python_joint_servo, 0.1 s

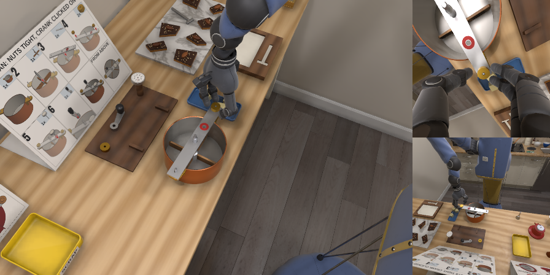R joints 132 21 -139 114 -47 24 -157, 702 -119 114, -1 0 -100, 89 -46 -1, 36, tips 0 -30 176, 15 29 178, -15 29 178. Torso joints 655. Camera 467 454 901, 22 -50 -84, -86 -50 7
arm.servo_j([2.302, 0.370, -2.417, 1.994, -0.828, 0.421, -2.746])
arm.gripper.move(0.036)
arm.move_thumb(0.000, -0.030, 0.176)
arm.move_index(0.015, 0.029, 0.178)
arm.move_middle(-0.015, 0.029, 0.178)
torso.move(0.655)

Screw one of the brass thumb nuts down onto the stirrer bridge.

arm.servo_j([2.300, 0.371, -2.418, 1.994, -0.828, 0.419, -2.745])
arm.gripper.move(0.037)
